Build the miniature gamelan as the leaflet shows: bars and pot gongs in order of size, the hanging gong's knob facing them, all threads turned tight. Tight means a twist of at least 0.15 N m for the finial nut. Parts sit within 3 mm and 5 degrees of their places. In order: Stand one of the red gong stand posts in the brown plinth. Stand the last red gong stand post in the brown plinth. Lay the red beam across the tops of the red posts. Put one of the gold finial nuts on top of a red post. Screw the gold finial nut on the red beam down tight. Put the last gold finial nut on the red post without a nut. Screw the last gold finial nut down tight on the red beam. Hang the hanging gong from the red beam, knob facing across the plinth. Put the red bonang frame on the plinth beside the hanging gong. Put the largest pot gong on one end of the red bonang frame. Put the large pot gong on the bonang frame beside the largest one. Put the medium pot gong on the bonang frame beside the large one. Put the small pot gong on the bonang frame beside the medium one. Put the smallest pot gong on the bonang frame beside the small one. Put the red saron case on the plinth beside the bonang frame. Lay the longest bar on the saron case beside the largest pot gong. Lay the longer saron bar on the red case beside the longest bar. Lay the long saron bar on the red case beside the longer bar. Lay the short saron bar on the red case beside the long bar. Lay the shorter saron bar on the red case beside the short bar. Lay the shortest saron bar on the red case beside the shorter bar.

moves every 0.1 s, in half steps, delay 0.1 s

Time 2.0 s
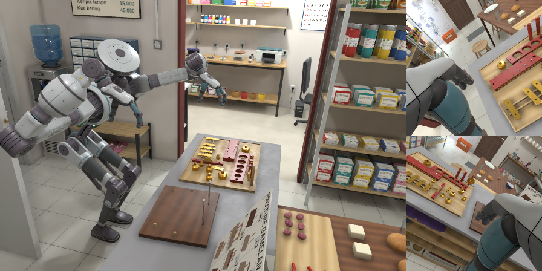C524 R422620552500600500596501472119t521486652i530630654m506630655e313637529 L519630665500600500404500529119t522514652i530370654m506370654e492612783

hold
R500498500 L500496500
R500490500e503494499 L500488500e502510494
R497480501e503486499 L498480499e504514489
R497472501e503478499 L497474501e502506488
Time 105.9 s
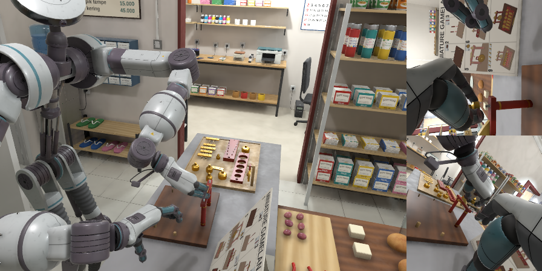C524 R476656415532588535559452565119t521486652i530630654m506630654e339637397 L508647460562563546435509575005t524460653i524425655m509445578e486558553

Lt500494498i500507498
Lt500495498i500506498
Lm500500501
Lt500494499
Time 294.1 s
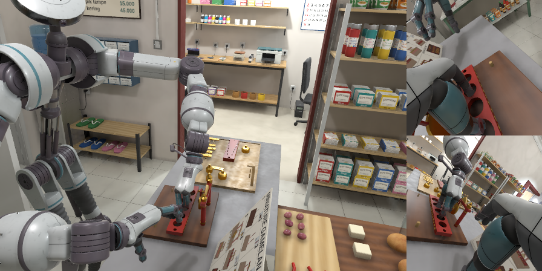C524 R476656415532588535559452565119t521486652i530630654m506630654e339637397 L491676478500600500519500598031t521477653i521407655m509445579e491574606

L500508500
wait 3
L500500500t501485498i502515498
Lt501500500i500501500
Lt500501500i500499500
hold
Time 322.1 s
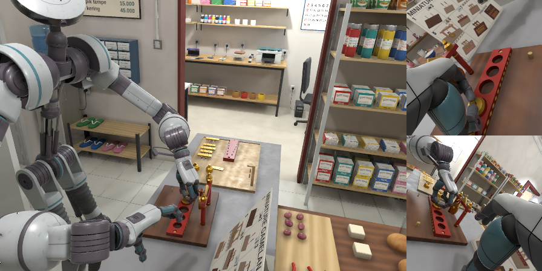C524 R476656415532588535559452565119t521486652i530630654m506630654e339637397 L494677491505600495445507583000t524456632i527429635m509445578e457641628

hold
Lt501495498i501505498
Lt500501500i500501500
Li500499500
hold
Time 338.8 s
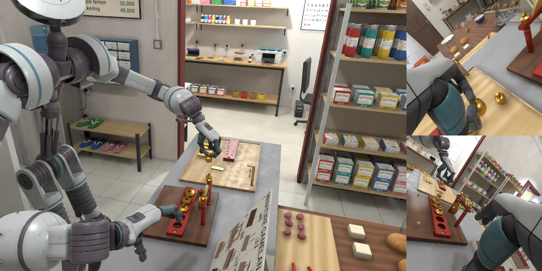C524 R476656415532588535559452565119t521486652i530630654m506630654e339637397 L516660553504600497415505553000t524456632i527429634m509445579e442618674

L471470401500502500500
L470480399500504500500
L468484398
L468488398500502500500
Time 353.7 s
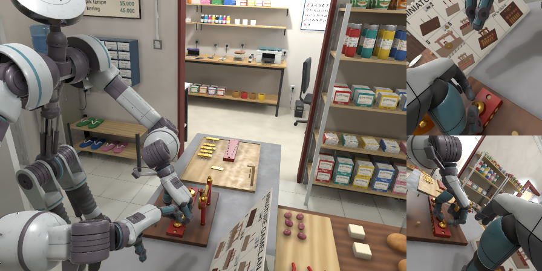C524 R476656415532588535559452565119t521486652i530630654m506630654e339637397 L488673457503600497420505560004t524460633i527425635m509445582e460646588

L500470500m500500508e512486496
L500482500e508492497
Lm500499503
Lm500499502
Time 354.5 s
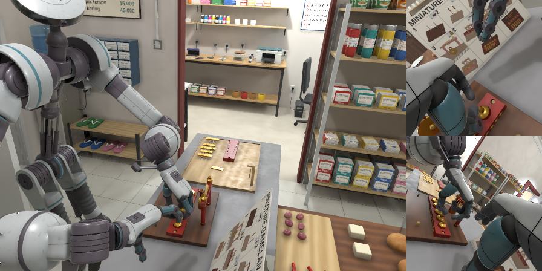C524 R476656415532588535559452565119t521486652i530630654m506630654e339637397 L487668457503600497420505560005t524460633i526424636m509445593e462644587

Lt500535520i504459519m498466553
Lt497546514i506457510m500437553
Lt499533505i505472500m502440532
Lt498519498i505488497m502457508
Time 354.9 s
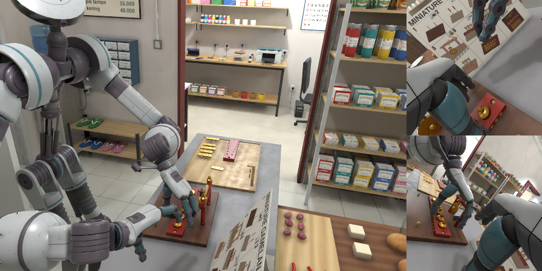C524 R476656415532588535559452565119t521486652i530630654m506630654e339638397 L487668457503600497420505560092t523501654i530378656m507400652e461644587

Lt499508498i503496499m501480500
hold
hold
hold
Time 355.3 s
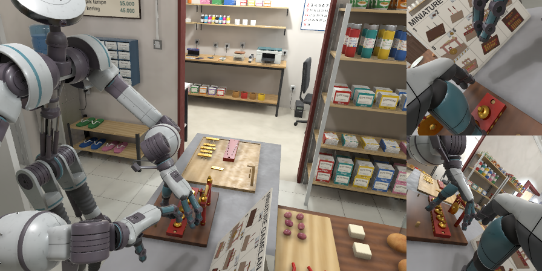C524 R476656415532588535559452565119t521486652i530630654m506630654e339638397 L487668457503600497420505560119t522514652i534370654m509371655e461644587

L500482500t500499501i500504501m500501500
L502458501t500495501i500507501m500505500
L503434503t500492502i500509501m500508500
L502420507500498500500t500489501i500509500m500510500e526468488
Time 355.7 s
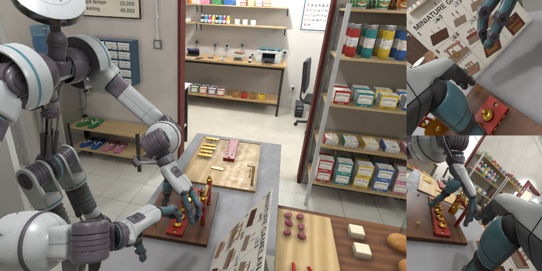C524 R476656415532588535559452565119t521486652i530630654m506630654e339638397 L488662457503600496420505560116t522511652i534377655m509373655e463643586

L506406513500496500500t500489501i500510500m500510500e530462488
L509400523502494501500t500492500i500510500m500511500e530460490
L515404538501494503500i500510500m500511500e528462504
L522412555501494503500t500498498i500509500m500511500e526464521
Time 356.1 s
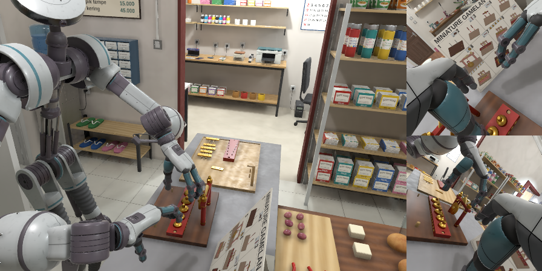C524 R476656415532588535559452565119t521486652i530630654m506630654e339637397 L490639462503600496418505557088t522498654i534391655m509389655e470633585

L529438575502492501500t500495499i500503499m500505499e521474546
L536462591502492501500t500492500i500503500m500504500
L539490599501494503500t500498500i500501500
L539510600501494503500t500491501i500507500m500507500
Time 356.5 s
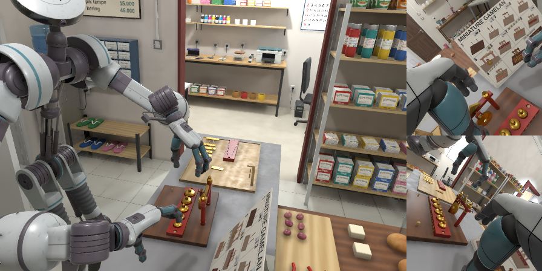C524 R476656415532588536559452565119t521486652i530630654m506630654e339638397 L496630478503600497415504553076t522492653i534396655m509395654e472630594

L539522600502492501500t500498500i500501500m500501500
L538526598502492501500t500497500i500499500e482500598
L538528598502494501500t500499499
L537528600502494501500
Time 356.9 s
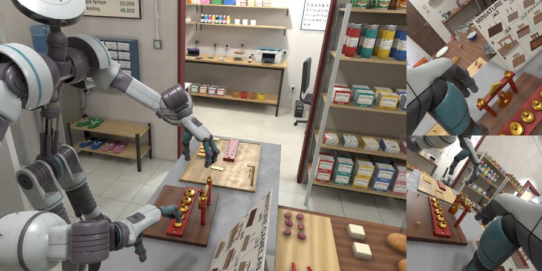C524 R476656415533588535559452565119t521486652i530630654m506630654e339638397 L504635499503600497413503548071t522488654i534398655m509397654e469631615

L537528600502494501500
L539526599502492501500
L538526598501492503500
L538528598499494502500e464484589
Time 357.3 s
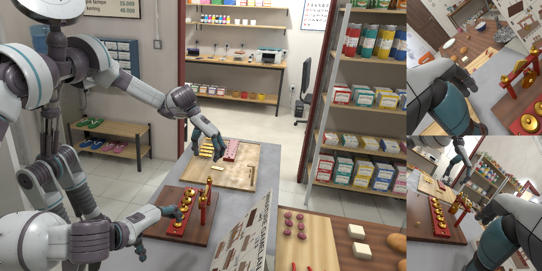C524 R476656415533588535559452565119t521486652i530630654m506630654e339638397 L512641521502600498410502544070t522487653i534397655m509397654e463631635

L538528598500494500500e462478588
L538528598502492501500
L538526598502492501500
L538528598500494500500
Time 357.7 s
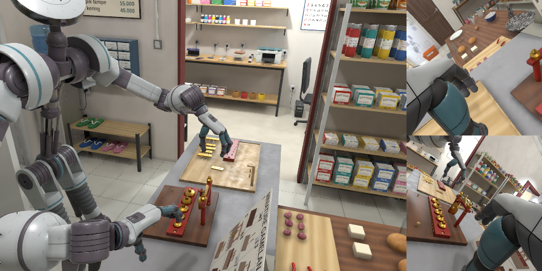C524 R476656415533588535559452565119t521486652i530630654m506630654e339637397 L521646542501600499408502540070t522487653i534397655m509397654e454627653

L538526598500494500500
L537526600500492500500
L537528600500492500500e461466562
L538526598500494500500
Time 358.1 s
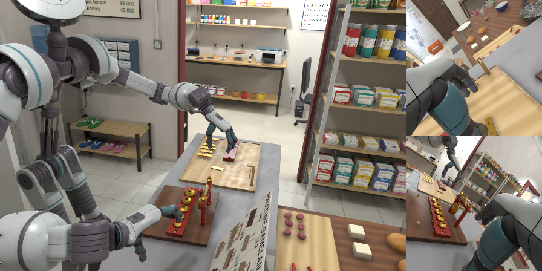C524 R476656415532588535559452565119t521486652i530630654m506630654e339638397 L530653566501600499406501534070t522487653i534397655m509397654e443620672

L538526598502494501500
L538528598502492501500
L538528598500492500500
L537528600500494500500
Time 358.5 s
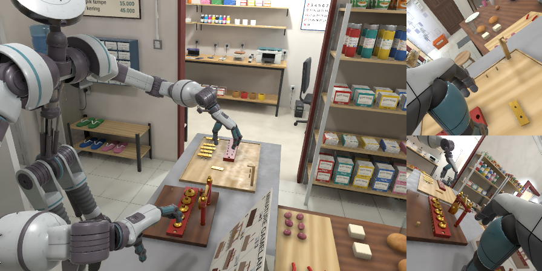C524 R476656415532588535559452565119t521486652i530630654m506630654e339638397 L537658585500600500405500530070t522487653i534397655m509397654e438615679

L537526600500494500500
L536530595500492500500
L533532587500492500500
L529532575500494500500e487482517
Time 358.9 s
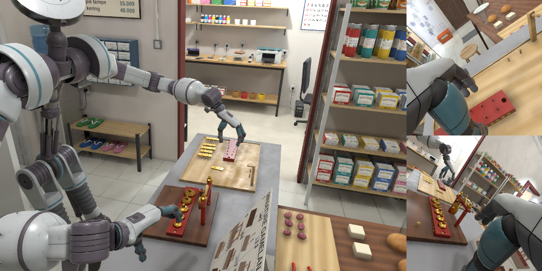C524 R476656415532588535559452565119t521486652i530630654m506630654e339638397 L546665608500600499403500525070t522487653i534397655m509397654e431608687

L520532555
L511530532502498501500
L504518512
hold
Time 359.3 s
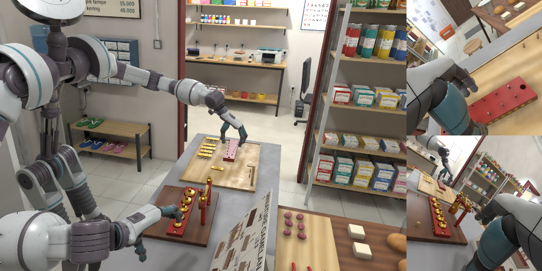C524 R476656415532588535559452565119t521486652i530630654m506630654e339638397 L549671616499600500403499523070t522487653i533397655m509397654e430607689

L500500500
L500500500
L500502500
L501510496
L501520496
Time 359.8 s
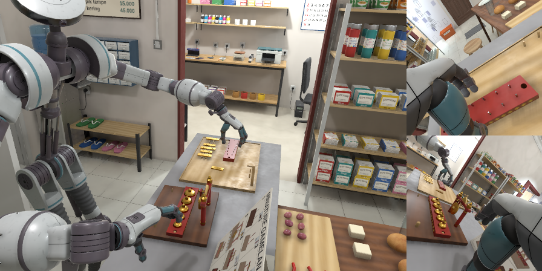C524 R476656415532588535559452565119t521486652i530630654m506630654e339637397 L549671616499600500403499523070t522487653i533397655m509397654e430607688

L501528496
L500530500
L500526500
L500520500499500497500
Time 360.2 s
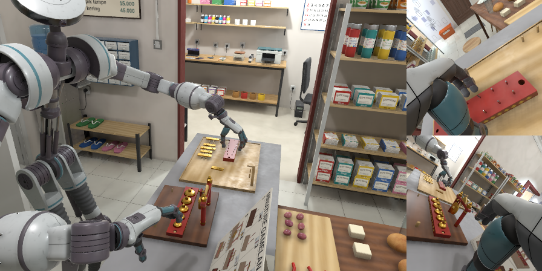C524 R476656415532588535559452565119t521486652i530630654m506630654e339638397 L549678616499600500403499523070t522487653i533397655m509397654e430611687

L498512499
hold
hold
hold
Lt500497500i500501500m500502500
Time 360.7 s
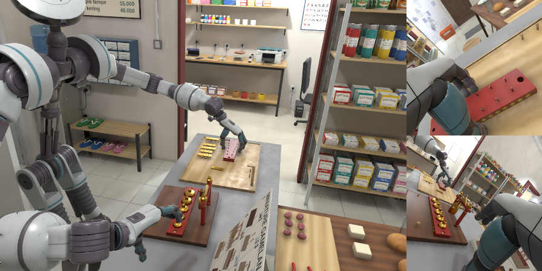C524 R476656415532588535559452565119t521486652i530630654m506630654e339637397 L549679615500600499403500523070t522487653i533397655m509397654e430611687

Lt500494500i500505500m500505500
hold
Lt499495500i500505500m500505500
Lt499496500i500505500m500505500
Li500505500m500505500
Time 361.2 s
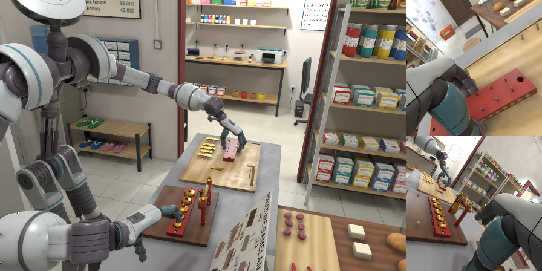C524 R476656415532588535559452565119t521486652i530630654m506630654e339638397 L549679615500600499403500523058t521481653i533403655m509403655e430611687

Lt500501500i500501500m501500500
Lt501491499i500504499m500504499
Lt502480497i499509498m500509497
L500500500t502472495i499513498m499513497
Li499513498
L500494500t502472494i499515498m500514497
L500486500
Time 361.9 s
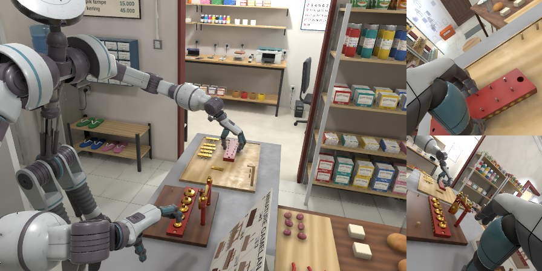C524 R476656415532588535559452565119t521486652i530630654m506630654e339638397 L549679615500600499403500523052t521478653i534405654m509405654e430611687

L502476501
L500472500m499514496
L500470500
L500474500
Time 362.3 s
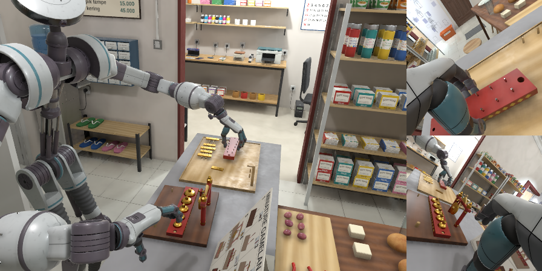C524 R476656415532588535559452565119t521486652i530630654m506630654e339637397 L549675615500600499403500523052t521478653i534406655m509405654e430609688

L500484500
L500494500
hold
hold
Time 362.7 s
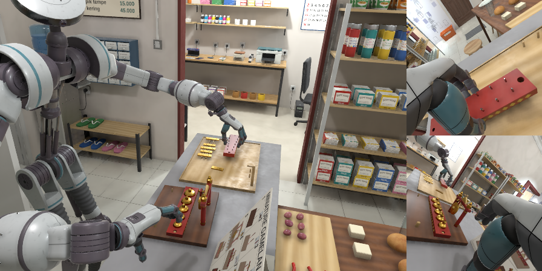C524 R476656415532588535559452565119t521486652i530630654m506630654e339638397 L549672615500600499403500523052t521478653i534406655m509405654e430608688

L492488486
L482478469
L469476447500498500500
L457482428
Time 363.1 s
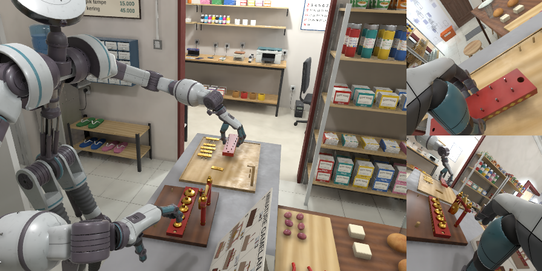C524 R476656415532588535559452565119t521486652i530630654m506630654e339638397 L547669611500600499403501523052t521478653i534406655m509405654e430608688

L450486412
L446486407e514524480
L445488404e517528472
L445488404e519536467
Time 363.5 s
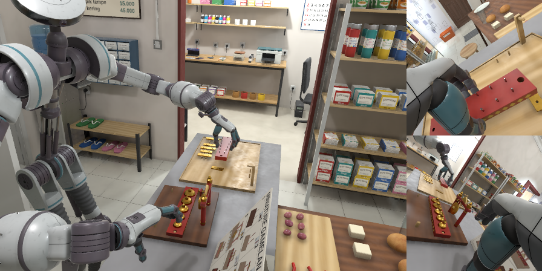C524 R476656415532588535559452565119t521486652i530630654m506630654e339638397 L536666592500600499402501522052t521478653i534406655m509405654e432612685

L443488401e521542461
L443492403499498502500e523546455
L445488404e526544450
L445490404
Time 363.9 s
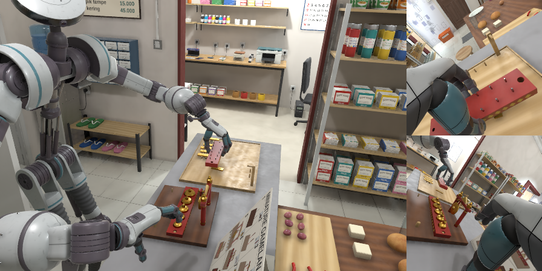C524 R476656415532588535559452565119t521486652i530630654m506630654e339638397 L523664572500600499402501521052t521478653i534406655m509406654e436621677

L443492403
L445490404
L445488402
L445490402e531544420
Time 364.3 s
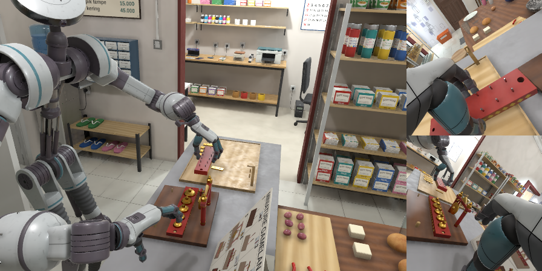C524 R476656415532588535559452565119t521486652i530630654m506630654e339637397 L511662551500600499402500521052t521478653i534406655m509406654e441632664

L443490403500500500500e529540417
L443490403500498500500e529538413
L443490403
L445490404
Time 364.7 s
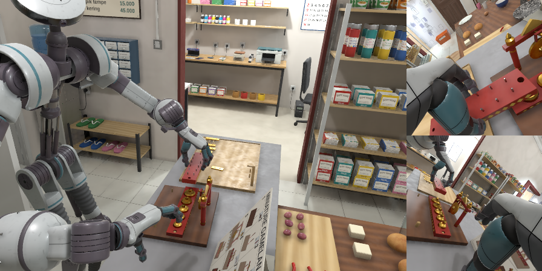C524 R476656415532588535559452565119t521486652i530630654m506630654e339637397 L499660530500600499402501520052t521478653i534406655m509406654e447641646

L445490404
L443490403e520526396
L443492403500500500500e516522397
L444498406t503472494e509522397
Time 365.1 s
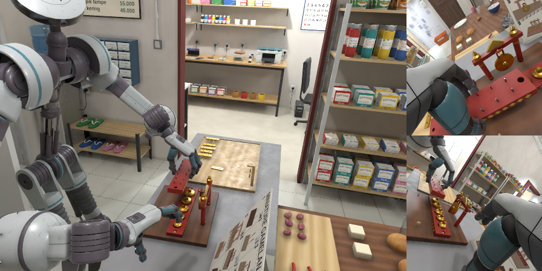C524 R476656415532588535559452565119t521486652i530630654m506630654e339637397 L486658509500600499402500520052t521478653i534406655m509406654e452648624

L448506412e502520405
L452516419e495518417
L461526434e488518436
L470536450e484518458
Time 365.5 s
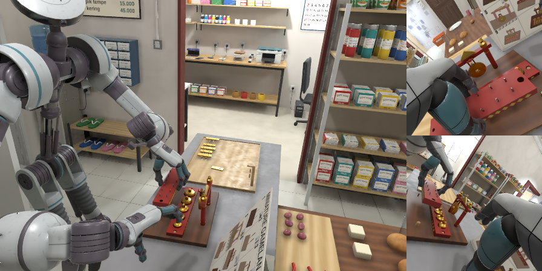C524 R476656415532588535559452565119t521486652i530630654m506630654e339637397 L475660491500600499402500520052t522478653i534406655m509406654e452653604

L481542467e483516478
L489540483e485512494
L494534493e488510504
L498524499498498499500e491506507
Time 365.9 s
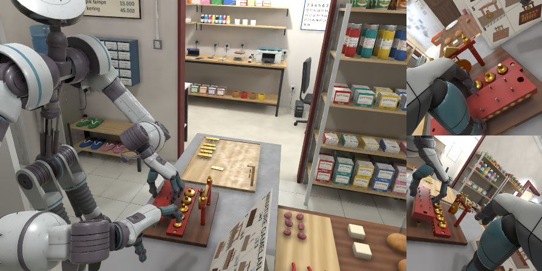C524 R476656415532588535559452565119t521486652i530630654m506630654e339638397 L471670484500600499402500520052t522478653i534406655m509406654e448657598

L500512500
hold
hold
hold
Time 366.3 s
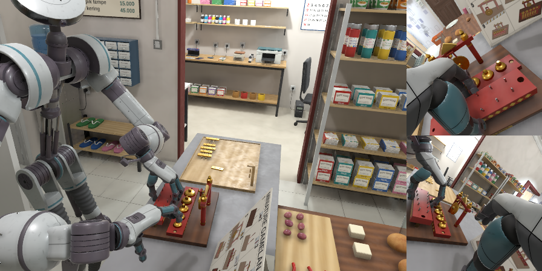C524 R476656415532588535559452565119t521486652i530630654m506630654e339637397 L471671484500600498402501519052t522478653i534406655m509406654e447657599

L499500502
L499504504
hold
L499500502502500501500
hold
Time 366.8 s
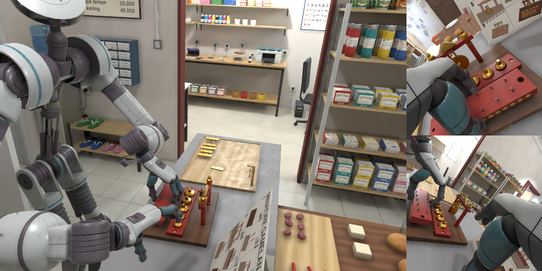C524 R476656415532588535559452565119t521486652i530630654m506630654e339638397 L471672485500600498402501519052t522478653i534406655m509406654e447657599

hold
L501500498
L503502499
L502504501
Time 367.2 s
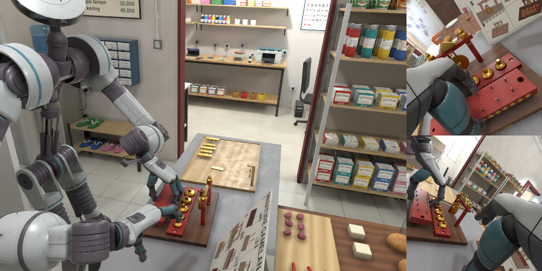C524 R476656415532588535559452565119t521486652i530630654m506630654e339637397 L472672485500600499402500519052t522478653i534406655m509406654e447657599

L499506502
L498506499
L500508500
L500510500
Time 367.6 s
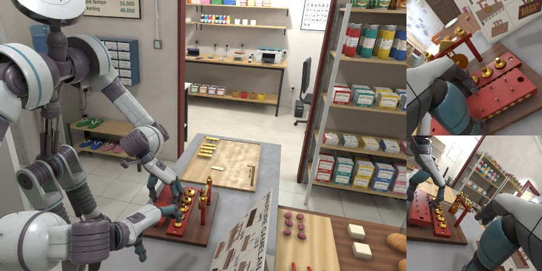C524 R476656415532588535559452565119t521486652i530630654m506630654e339637397 L471674485500600499402500519052t522478653i534406655m509406654e447658599

L500514500
L500512500
L500508500
L500504500
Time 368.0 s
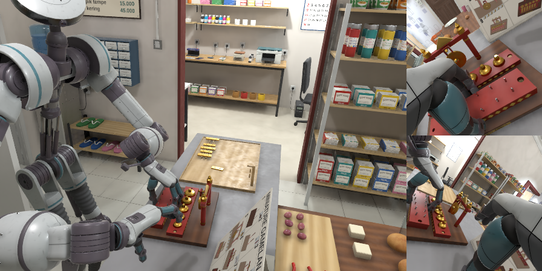C524 R476656415532588535559452565119t521486652i530630654m506630654e339637397 L471676485500600499402500519052t522478653i534406655m509406654e446658600

hold
hold
L500502500t502478496i499511498m499510498
Lt501493499i500504499m500504499
Lt500501500i500499500m500499500
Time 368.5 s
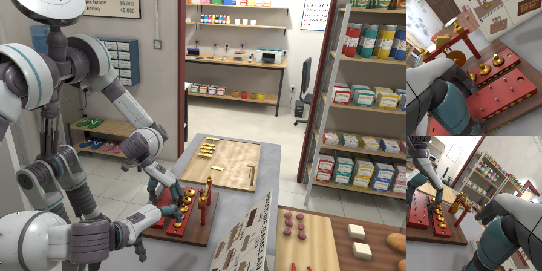C524 R476656415532588535559452565119t521486652i530630654m506630654e339637397 L471677485500600499402500519052t522478653i534406655m509406654e445658600

hold
Lt500501500i500499500m500499500
Lm500499500
Lt500502500i500497500m500497500
Lt500503500i500497500m500496500
L502500501m500496500
L502500501m500496500
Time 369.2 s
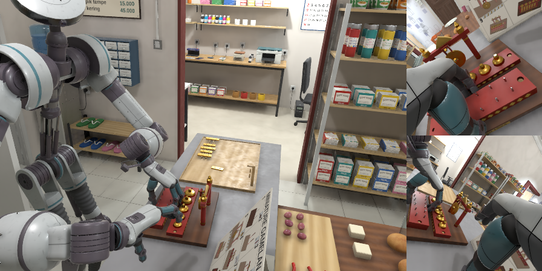C524 R476656415532588535559452565119t521486652i530630654m506630654e339638397 L471677485500600499402500519060t521482653i534401655m509403654e445659600

L502498501m500496500
L502492501
L500486500m500496501
L494476500m500499501
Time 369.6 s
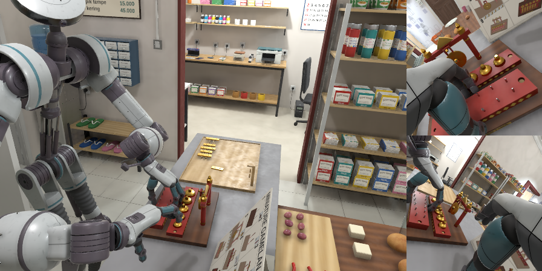C524 R476656415532588535559452565119t521486652i530630654m506630654e339638397 L471676485500600499402500519063t521483653i534401655m509399654e446658600

L487468501i500501500m500502500
L482464502m500503500e509492493
L482468502e511492494
L490480503t500499500
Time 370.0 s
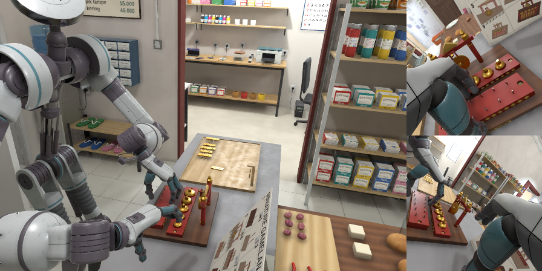C524 R476656415532588535559452565119t521486652i530630654m506630654e339637397 L469669485500600499402501519062t521483653i534401655m509400655e447657599

hold
hold
hold
hold
Lt500503501i499495501m500506498
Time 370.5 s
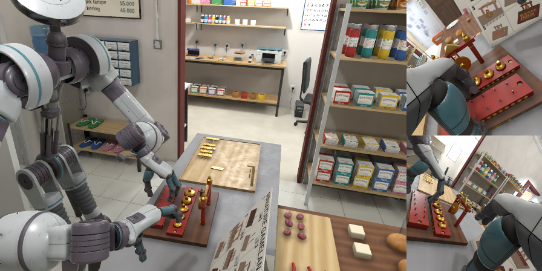C524 R476656415532588535559452565119t521486652i530630654m506630654e339637397 L468668486500600499402500519061t521483653i534401655m509401655e448657598

Lt500513502i495486502m498522486
Lt500520501i492477500m498537465
Lt500522499i492476498m500536449
Lt500519497i492484496m501519458
